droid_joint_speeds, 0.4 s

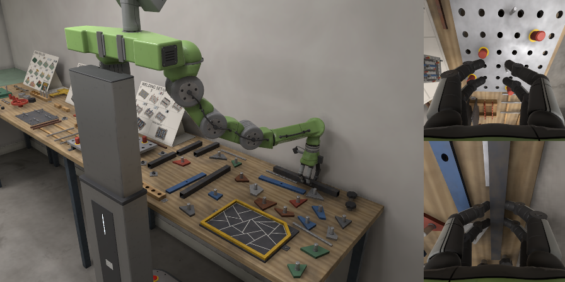R joints 29 35 18 42 142 115 114, 570 -470 31, 0 0 -100, 100 -3 0, 19, tips 18 -12 145, 18 23 146, -18 21 146, -18 -13 145. L joints 61 -22 88 47 61 -149 -2, 277 548 155, 0 0 -100, -100 3 0, 34, tips 19 25 146, 18 -25 147, -18 -25 147, -18 25 147. Torso joints 784. Base. Camera -801 -1086 873, 69 59 -41, 65 -76 0

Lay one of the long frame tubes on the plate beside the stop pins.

[-0.08, -0.28, 0.67, 0.15, -0.57, 0.90, -0.49, 0.97, 0.000, 0.000, 0.000, 0.000, 0.000, 0.000, 0.000, 0.000, 0.000, 0.000, 0.000, 0.000, -0.01, 0.01, -0.01, 0.00, 0.00, 0.00, 0.00, 0.73, 0.000, 0.000, 0.000, 0.000, 0.000, 0.000, 0.000, 0.000, 0.000, 0.000, 0.000, 0.000, 0.000, 0.000, 0.000, 0.000]
